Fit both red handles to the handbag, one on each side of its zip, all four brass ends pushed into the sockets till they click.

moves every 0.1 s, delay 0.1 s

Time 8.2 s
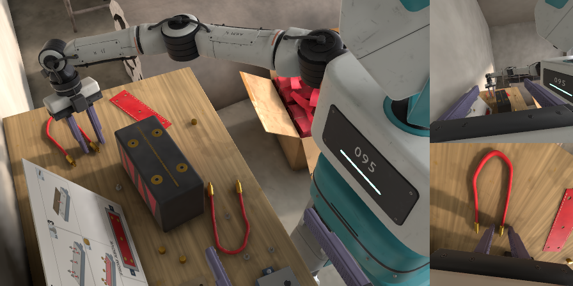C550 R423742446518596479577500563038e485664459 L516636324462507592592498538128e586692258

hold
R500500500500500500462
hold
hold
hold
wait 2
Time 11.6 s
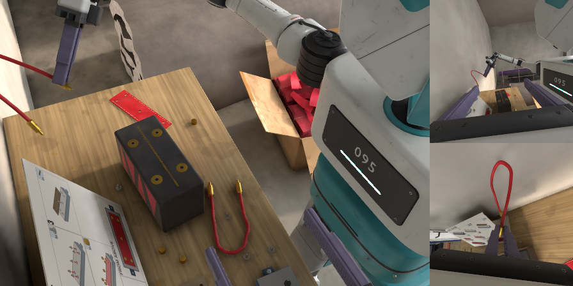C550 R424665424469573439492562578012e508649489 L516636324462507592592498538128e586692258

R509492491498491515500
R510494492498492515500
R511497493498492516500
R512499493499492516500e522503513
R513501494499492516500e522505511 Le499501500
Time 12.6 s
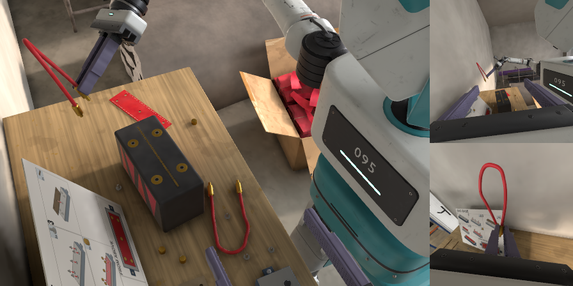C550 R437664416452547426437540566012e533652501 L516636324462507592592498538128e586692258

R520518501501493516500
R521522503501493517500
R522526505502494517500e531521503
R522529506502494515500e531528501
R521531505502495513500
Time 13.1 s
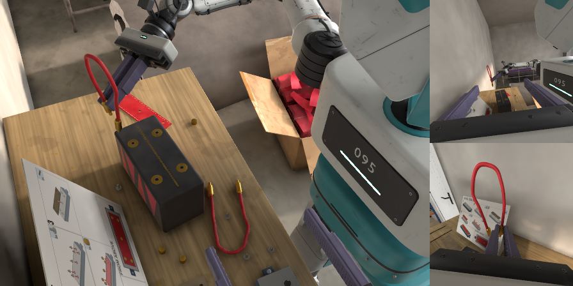C550 R448675417448533421420515558012e550658504 L516636324462507592592498538128e586692258

R516533504501496510500
R511533503501497506500
R506530504501498503500
R502526504
R500520505
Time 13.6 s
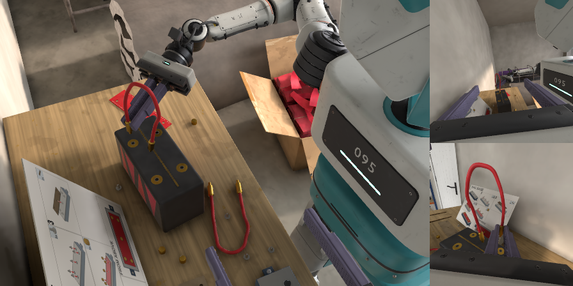C550 R456693419449526418415500553012e560671502 L516636324462507592592498538128e586692258

R500513505
R500507505
R500503504
hold
hold
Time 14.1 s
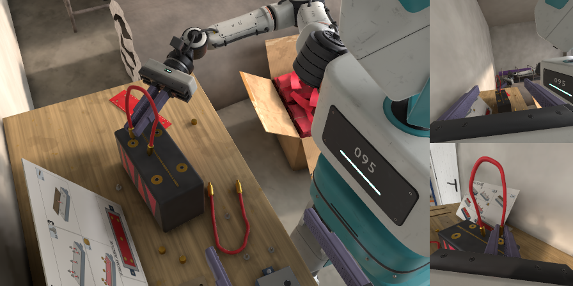C550 R456699421449527418415500553012e561674501 L516636324462507592592498538128e586692258

R500500500
hold
R499501500
R498505500500500501500
R497508500
R498508501
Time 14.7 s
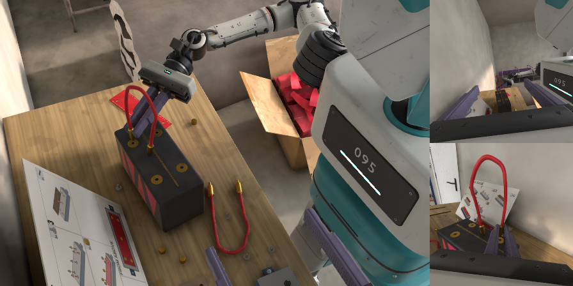C550 R455701422449526418415499553012e561674501 L516636324462507592592498538128e586692258

R499506501
R500506500
R500507500
R500509500
R500512500
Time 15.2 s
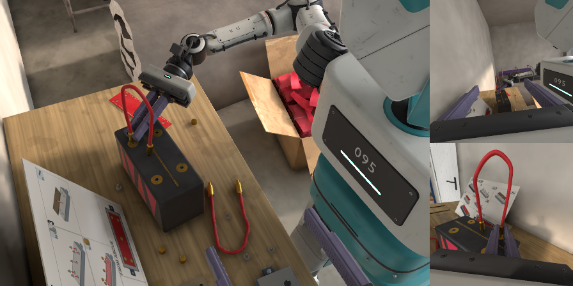C550 R455704422448526418415499553012e560676501 L516636324462507592592499538128e586692258

R500514500
R500517500
R499517500
R500516500
hold
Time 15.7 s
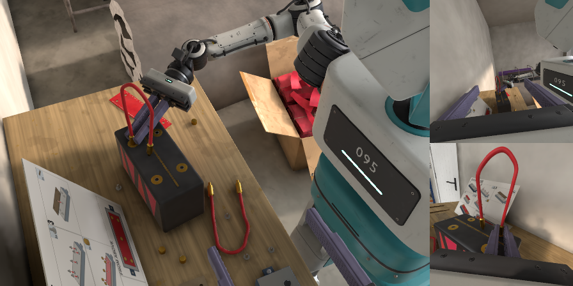C550 R455706422448523418415499553012e561680499 L517636324462507592592499538128e586692258

R499515500
R499511500
R500506500
R500501500e499495502
R500498500e499497501
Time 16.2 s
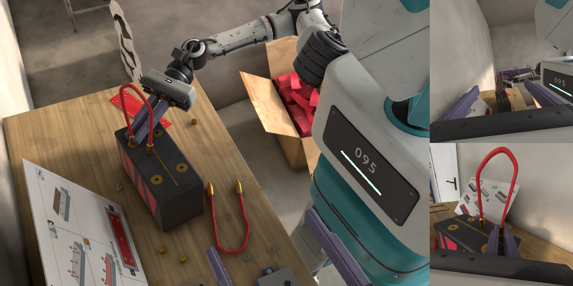C550 R455706422448525418415499553012e561679500 L516636324462507592592498539128e586692258

R500497500e499497501
Re499498500
R500497500
hold
R500497500499500501521
hold
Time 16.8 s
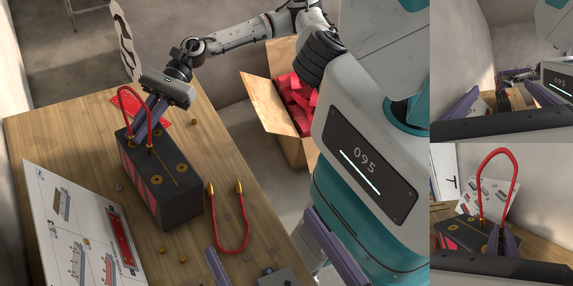C550 R455706422449527419415500553012e560678500 L516636324462507592592498538128e586692258

hold
hold
R501501501
R503500506
R507498511
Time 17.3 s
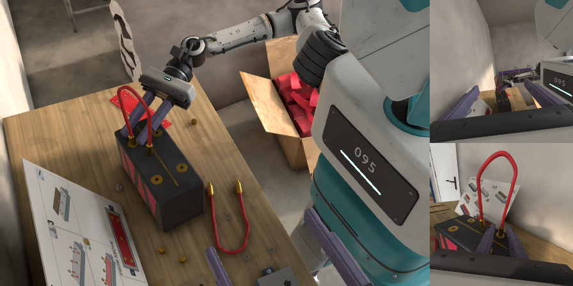C550 R455705422448526418415499553033e561678500 L516636324462507592592498538128e586692258

R512495514502499500500
R516492513504498500500
R518492503508495500500
R518493492511493500500
R517493485513492500500
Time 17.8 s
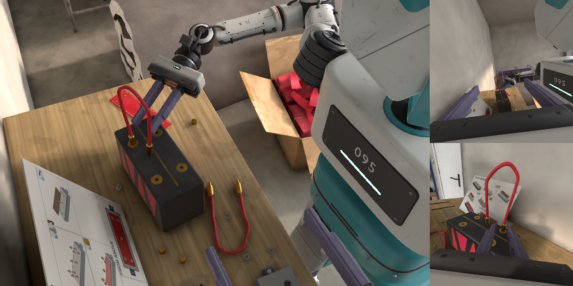C550 R462702427451531418414496550033e567673501 L516636324462507592592498538128e586692258

R516493484513492500500
R512495487510493500500
R508497492506495499500
R504499496
hold
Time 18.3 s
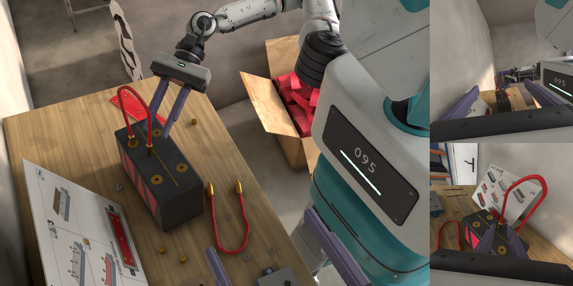C550 R469699420462548421408488537033e563662503 L516636324462507592592498538128e586692258

R499500500500500501500
hold
R500500499
R498502495501498499500
R496506491502496499500
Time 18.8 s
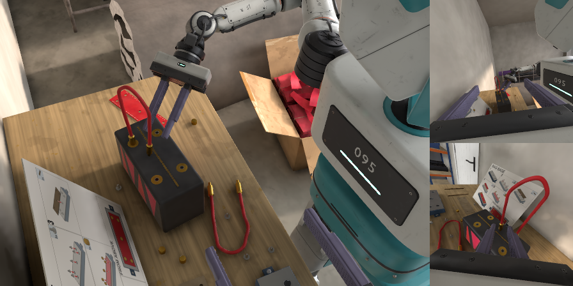C550 R469699419462548421408487537033e563661504 L516636324462507592592498538128e586692258

R493509487502496500500
R493510484502497500500
R494508487
R497505492
R499502497500500500500
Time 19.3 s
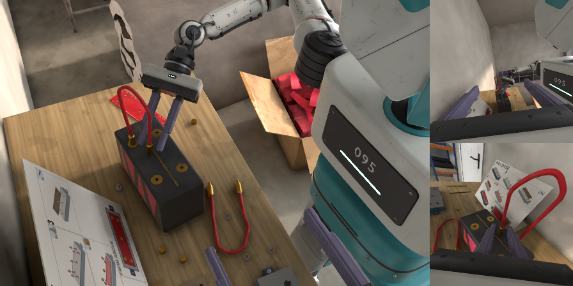C550 R466703413468551421406487531033e552659504 L516636324462507592592498539128e586692258

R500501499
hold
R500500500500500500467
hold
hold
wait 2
